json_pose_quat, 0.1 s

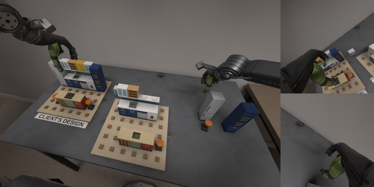R 616 -213 138, 1 0 -100, 100 -7 1, 56, tips 15 11 124, 24 82 125, 7 82 126, -10 40 66, -21 39 60. L 461 399 296, 0 -1 -100, -100 -2 0, 74, tips 15 -2 124, 24 -91 126, 7 -91 126, -10 -40 66, -21 -39 60. Base. Head 12 47. Camera 102 18 575, 66 14 -73, 21 -98 0
{"right": {"position": [0.616, -0.213, 0.138], "rotation": [0.002, 0.731, 0.683, 0.004], "gripper": 0.056, "thumb": [0.015, 0.011, 0.124], "index": [0.024, 0.082, 0.125], "middle": [0.007, 0.082, 0.126], "ring": [-0.010, 0.040, 0.066], "little": [-0.021, 0.039, 0.060]}, "left": {"position": [0.461, 0.399, 0.296], "rotation": [0.005, 0.713, -0.701, 0.001], "gripper": 0.074, "thumb": [0.015, -0.002, 0.124], "index": [0.024, -0.091, 0.126], "middle": [0.007, -0.091, 0.126], "ring": [-0.010, -0.040, 0.066], "little": [-0.021, -0.039, 0.060]}, "base": [0.000, 0.000, 0.000], "head": [0.210, 0.821]}

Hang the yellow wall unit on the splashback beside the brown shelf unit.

{"right": {"position": [0.622, -0.265, 0.135], "rotation": [0.002, 0.722, 0.692, 0.004], "ring": [-0.010, 0.040, 0.065]}, "left": {"rotation": [0.004, 0.713, -0.702, 0.001], "thumb": [0.015, -0.003, 0.124], "index": [0.024, -0.092, 0.126], "middle": [0.007, -0.090, 0.126]}}
